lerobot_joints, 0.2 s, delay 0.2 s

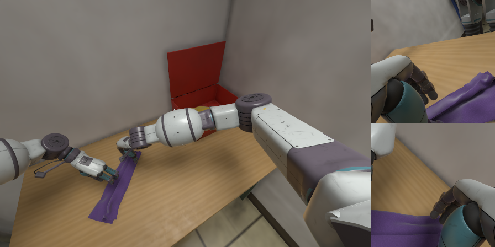R joints 79 19 -102 99 35 -49 61, 590 189 875, 0 6 -100, 76 65 4, 65, tips 21 15 153, 30 101 155, 6 101 155. L joints 87 65 -112 101 132 -56 -101, 476 288 884, -4 -13 -99, 35 93 -14, 41, tips 22 -28 153, 30 -89 154, 6 -90 154. Torso joints 563. Base. Head -12 45. Camera 116 -17 1545, 69 -15 -71, -21 -98 0
{"right_j1.pos": 78.8, "right_j2.pos": 19.1, "right_j3.pos": -101.8, "right_j4.pos": 99.1, "right_j5.pos": 35.2, "right_j6.pos": -49.2, "right_j7.pos": 61.1, "right_grip.pos": 55, "right_thumb_x.pos": 20.9, "right_thumb_y.pos": 15.3, "right_thumb_z.pos": 153.4, "right_index_x.pos": 29.9, "right_index_y.pos": 100.9, "right_index_z.pos": 154.9, "right_middle_x.pos": 5.7, "right_middle_y.pos": 101.0, "right_middle_z.pos": 154.6, "left_j1.pos": 87.1, "left_j2.pos": 65.2, "left_j3.pos": -111.8, "left_j4.pos": 100.9, "left_j5.pos": 131.5, "left_j6.pos": -55.8, "left_j7.pos": -100.9, "left_grip.pos": 34, "left_thumb_x.pos": 21.5, "left_thumb_y.pos": -28.1, "left_thumb_z.pos": 152.8, "left_index_x.pos": 29.6, "left_index_y.pos": -88.8, "left_index_z.pos": 154.4, "left_middle_x.pos": 5.8, "left_middle_y.pos": -90.2, "left_middle_z.pos": 154.0, "t1.pos": 562.5, "forward.pos": 0.0, "left.pos": 0.0, "turn_left.pos": 0.0, "pan.pos": -12.1, "tilt.pos": 45.0}

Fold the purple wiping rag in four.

{"right_j1.pos": 73.7, "right_j2.pos": 18.8, "right_j3.pos": -97.6, "right_j4.pos": 101.2, "right_j5.pos": 26.9, "right_j6.pos": -60.6, "right_j7.pos": 75.0, "right_grip.pos": 61, "right_thumb_x.pos": 21.8, "right_thumb_y.pos": 11.0, "right_thumb_z.pos": 153.4, "right_index_x.pos": 29.9, "right_index_y.pos": 104.3, "right_index_z.pos": 154.9, "right_middle_x.pos": 5.7, "right_middle_y.pos": 104.4, "right_middle_z.pos": 154.6, "left_j1.pos": 83.9, "left_j2.pos": 62.1, "left_j3.pos": -108.2, "left_j4.pos": 93.3, "left_j5.pos": 138.4, "left_j6.pos": -60.2, "left_j7.pos": -106.2, "left_grip.pos": 27, "left_thumb_x.pos": 21.7, "left_thumb_y.pos": -33.2, "left_thumb_z.pos": 152.7, "left_index_x.pos": 29.6, "left_index_y.pos": -84.0, "left_index_z.pos": 155.2, "left_middle_x.pos": 5.8, "left_middle_y.pos": -85.2, "left_middle_z.pos": 154.9, "t1.pos": 563.1, "forward.pos": 0.1, "left.pos": 0.0, "turn_left.pos": 0.0, "pan.pos": -12.2, "tilt.pos": 45.0}
